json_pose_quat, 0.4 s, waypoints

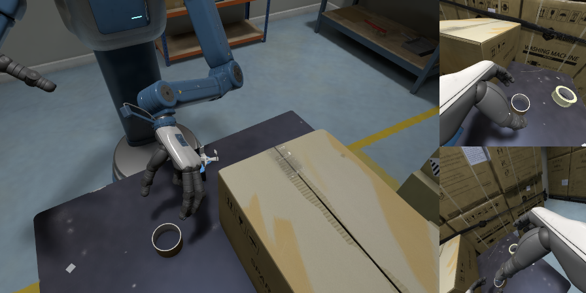R 655 -290 1207, 63 51 -59, 65 -75 4, 136, tips 21 -15 175, 30 148 177, 6 149 178, -18 150 173, -40 147 146. L 764 -80 895, 38 -53 -76, -81 -58 -1, 112, tips 22 0 176, 33 -133 178, 9 -133 178, -14 -57 94, -31 -56 85. Camera 1172 -101 1521, -61 28 -74, 43 90 -1
{"right": {"position": [0.655, -0.290, 1.207], "rotation": [0.144, -0.831, -0.319, -0.432], "gripper": 0.136, "thumb": [0.021, -0.015, 0.175], "index": [0.030, 0.148, 0.177], "middle": [0.006, 0.149, 0.178], "ring": [-0.018, 0.150, 0.173], "little": [-0.040, 0.147, 0.146]}, "left": {"position": [0.764, -0.080, 0.895], "rotation": [0.157, 0.833, -0.430, 0.310], "gripper": 0.112, "thumb": [0.022, 0.000, 0.176], "index": [0.033, -0.133, 0.178], "middle": [0.009, -0.133, 0.178], "ring": [-0.014, -0.057, 0.094], "little": [-0.031, -0.056, 0.085]}}

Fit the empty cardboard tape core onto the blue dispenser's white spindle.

{"left": {"position": [0.799, -0.096, 0.837], "rotation": [0.156, 0.836, -0.427, 0.308], "middle": [0.010, -0.133, 0.178], "ring": [-0.015, -0.057, 0.094], "little": [-0.030, -0.056, 0.085]}}
